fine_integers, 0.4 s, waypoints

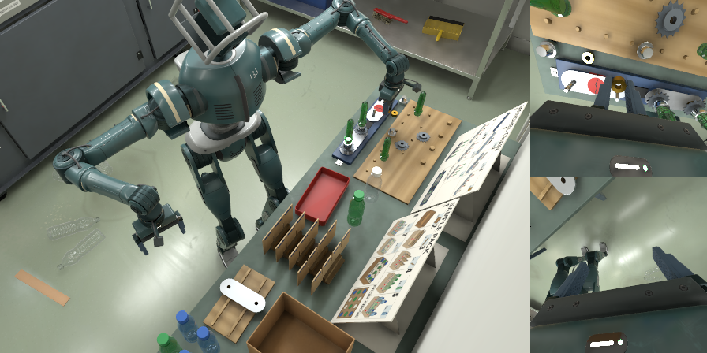R 356 -420 199, 0 0 -100, 0 -100 0, 110. L 274 539 90, -1 0 -100, 35 -94 0, 24. Base. Camera 1092 -471 1350, -52 29 -80, 55 83 -6
35585,-41955,19860,-31407,10,-8,11000,27356,53903,9004,30917,5508,-124,2362,0,0,0

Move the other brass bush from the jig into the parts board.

35608,-41944,19856,-31408,10,-2,11000,34433,57949,5209,30921,5461,-153,1363,17,9,0
